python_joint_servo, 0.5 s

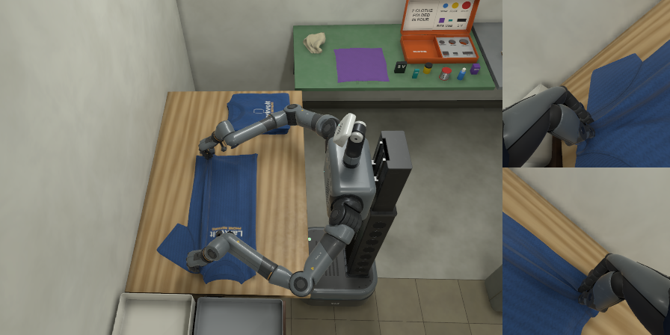R joints 41 54 -39 91 44 -63 39, 692 -287 51, 0 0 -100, 100 0 0, 0, tips 16 37 124, 24 51 125, 6 51 125, -13 48 121. L joints 38 56 -37 94 44 -64 38, 679 294 50, -1 0 -100, -100 0 1, 0, tips 16 -35 124, 24 -51 125, 6 -52 125, -13 -48 121. Torso joints 578. Base. Camera 347 994 1758, 6 -58 -81, -100 -3 -5
right.servo_j([0.713, 0.949, -0.688, 1.587, 0.775, -1.104, 0.674])
right.gripper.move(0.000)
right.move_thumb(0.016, 0.037, 0.124)
right.move_index(0.024, 0.051, 0.125)
right.move_middle(0.006, 0.051, 0.125)
right.move_ring(-0.013, 0.048, 0.121)
left.servo_j([0.661, 0.969, -0.643, 1.636, 0.775, -1.123, 0.664])
left.gripper.move(0.000)
left.move_thumb(0.016, -0.035, 0.124)
left.move_index(0.024, -0.051, 0.125)
left.move_middle(0.006, -0.052, 0.125)
left.move_ring(-0.013, -0.048, 0.121)
torso.move(0.578)
base.move(0.000, 0.000, 0.000)

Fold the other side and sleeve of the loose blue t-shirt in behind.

right.servo_j([0.711, 1.023, -0.630, 1.708, 0.852, -1.221, 0.684])
right.move_thumb(0.020, 0.068, 0.110)
right.move_index(0.022, 0.032, 0.116)
right.move_middle(0.006, 0.041, 0.120)
right.move_ring(-0.012, 0.048, 0.121)
left.servo_j([0.665, 1.041, -0.585, 1.746, 0.862, -1.247, 0.668])
left.move_thumb(0.020, -0.068, 0.110)
left.move_index(0.022, -0.032, 0.116)
left.move_middle(0.006, -0.041, 0.119)
